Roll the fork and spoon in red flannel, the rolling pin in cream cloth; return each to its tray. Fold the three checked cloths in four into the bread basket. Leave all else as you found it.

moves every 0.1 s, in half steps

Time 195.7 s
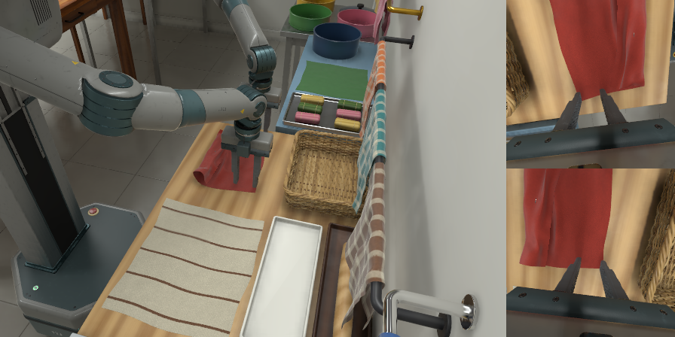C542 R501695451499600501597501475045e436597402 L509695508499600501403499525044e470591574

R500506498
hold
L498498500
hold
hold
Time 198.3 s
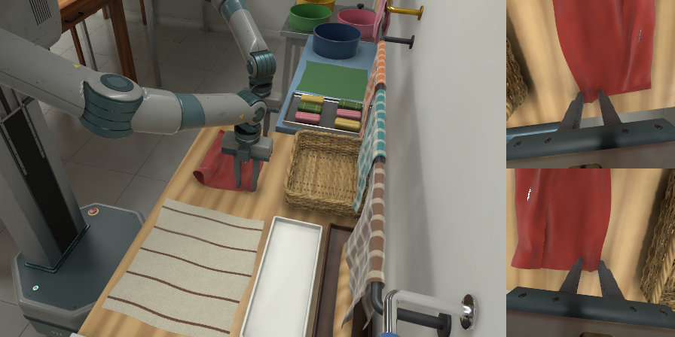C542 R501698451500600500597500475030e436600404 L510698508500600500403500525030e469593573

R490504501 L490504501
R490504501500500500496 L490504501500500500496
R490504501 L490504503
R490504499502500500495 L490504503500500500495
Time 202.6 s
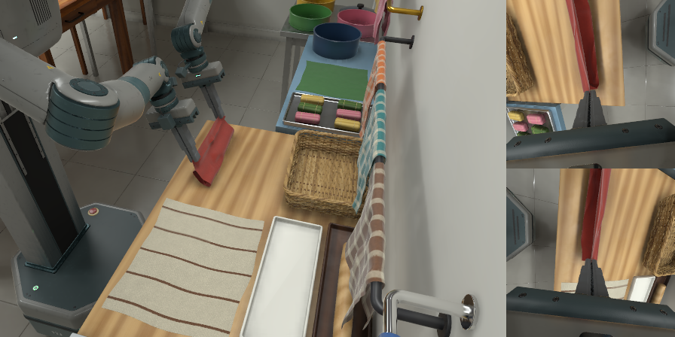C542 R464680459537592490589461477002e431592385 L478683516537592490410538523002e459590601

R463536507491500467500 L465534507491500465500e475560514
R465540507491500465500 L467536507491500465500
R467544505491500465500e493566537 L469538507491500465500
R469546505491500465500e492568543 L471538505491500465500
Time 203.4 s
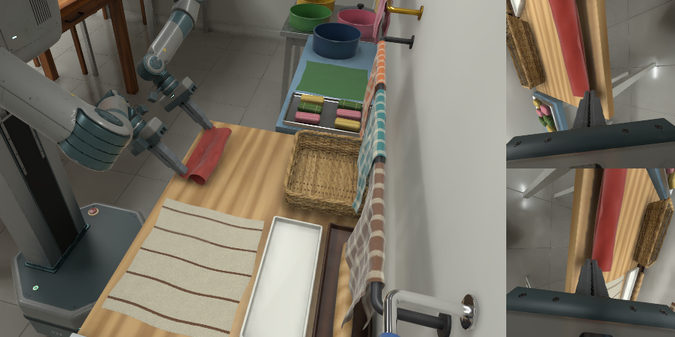C542 R456695461567572483570431482002e428614397 L470695518567572482430569518002e448613604

R496502498498500496500
R498500498 L498500498
hold
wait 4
L500498498
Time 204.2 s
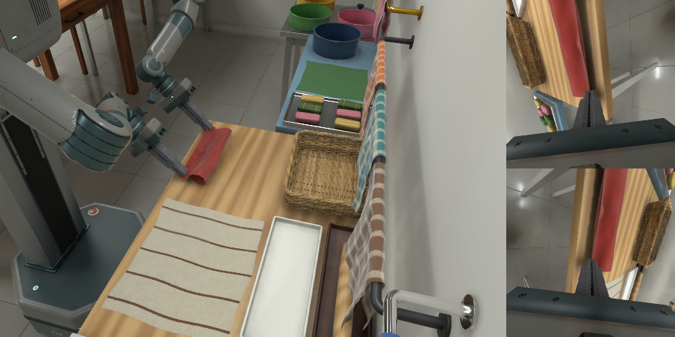C542 R455695461568571482569429482002e427615397 L470696518568571482431570518002e447614604

hold
hold
hold
hold
R494498499 L492498499
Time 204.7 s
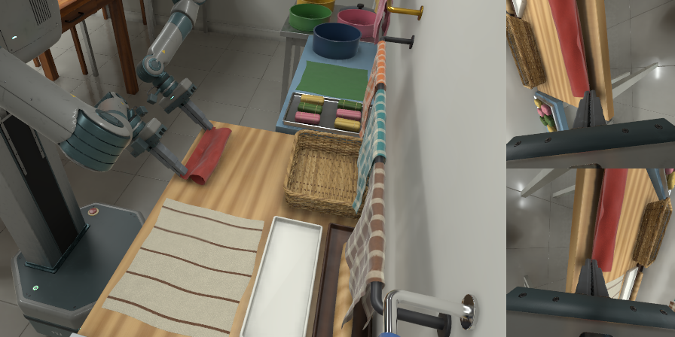C542 R455695461568571482569429482002e427615397 L470696518568571482431570518002e447614604

R490500499 L488498501
R486500501500502498500 L484498503502500498500
R488500501500502498510 L486498503502500498510
R490498501500502500507 L490498501502500498507
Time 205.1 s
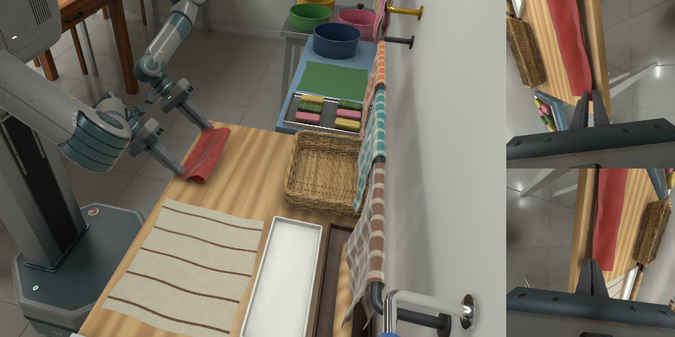C542 R454696461569570482568429482011e427616398 L468695518569571482432571518009e447615604

R492498499500500500500 L492498501
L494498499500500500500
R496498500500500500507 L494498499500500500507
R492494501 L490494499
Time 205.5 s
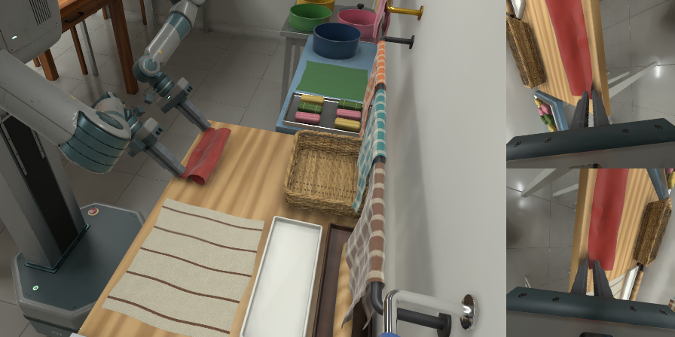C542 R453695461569570481568429482015e427616398 L468695518569570482432571518013e447615604

R486488503502500502507 L484488503500500502509
R475480506502500504500 L474482504501500506500
R473472506503500508507 L473474506503500510508
R485466507505500514500 L484466499505500514500
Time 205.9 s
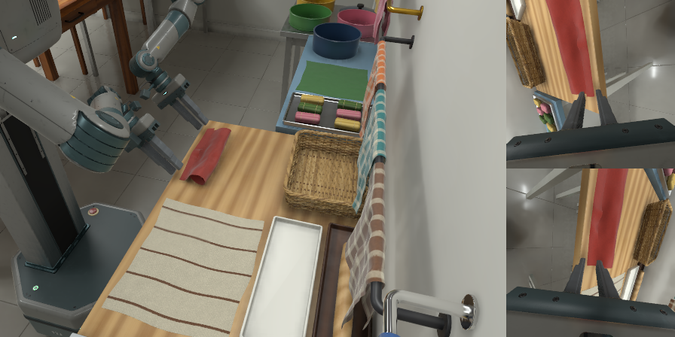C542 R450693462567572482570431481026e427616398 L464693519567573483430569519025e446614605

R499466506506500523509e516454481 L497464492506500523509e531454491
R517466510507500531500 L508464481509500531500e544440480
R527466512511500537510 L517466471511500537510e553430471
R533472515513500539500 L519474468510500541500e549432464
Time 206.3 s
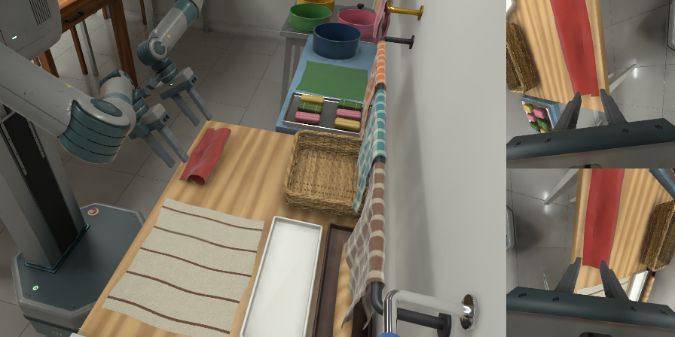C542 R452687464554583485580444479045e430607394 L465688517554583486420556521044e453605602

R533480515512500541512 L521482466510500541512e546438460
R539488516511500539500 L523490464510500541500e544442454
R545490516511500539511 L528494460511500539512e543450448
R549494516513500539500 L532496459511498539500
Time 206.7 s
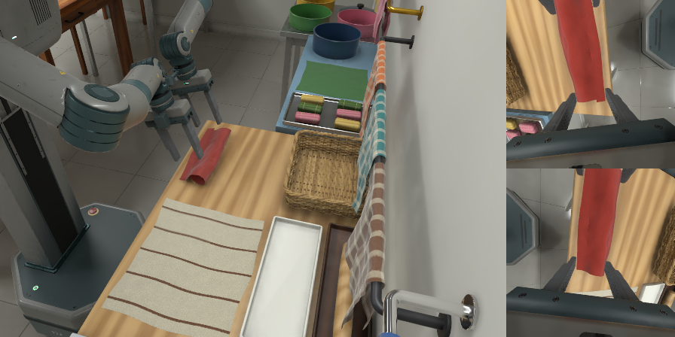C542 R460685467529595491592469476068e432598392 L471686510530595493408531525068e460595595

R549494514513500537506 L534498459511498539505
R543498514511500535500 L529500464509500537500
R535500511509500531500 L523502470507500533500
R525508510510500527500 L516510479508500527500
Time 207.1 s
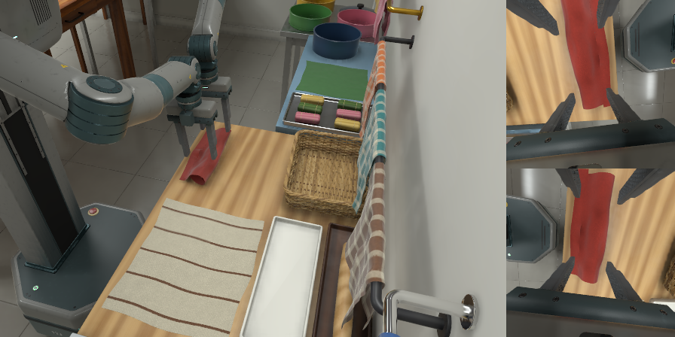C542 R468685469508600497596491474074e434595394 L476686504509600498404509525073e466590586

R517512508508500523500 L511516485506500523500
R508512505 L505512490503500514500
R504506502501500506503 L500506496501500508503
R500500500
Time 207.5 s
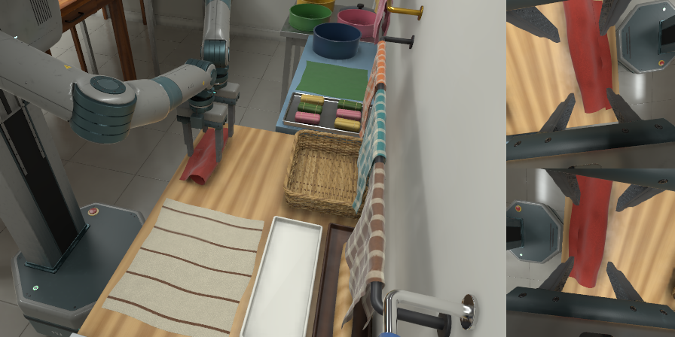C542 R470687470500600500597500474077e435597396 L478688503500600500403500525074e467591581

hold
hold
hold
hold
hold
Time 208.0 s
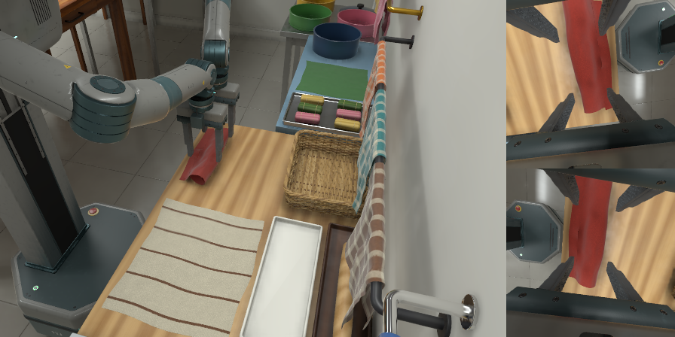C542 R470687470500600500597500474077e435597396 L478688503500600500403500526076e467591581

R500512498500500500493 L502510496500500498490
R504524496500500500489 L507522495500500498485
R504534496 L507530495
R504536498 L507532495
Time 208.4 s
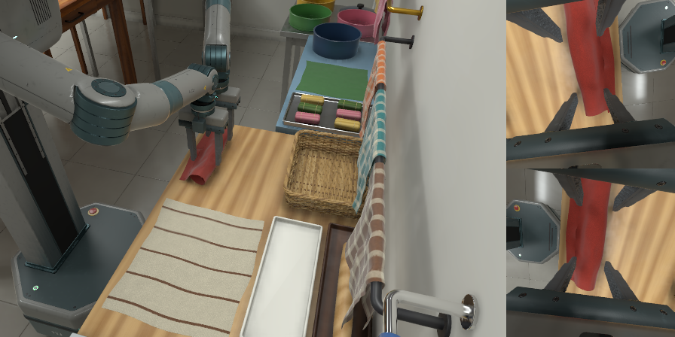C542 R471691470500600500597500474066e434599397 L479692502500600500403500526061e467593580

R500536500 L502530496
R498532500500500498497 L500526498
R496524500 L498518500
R496514500502500498493 L498512500500500500489
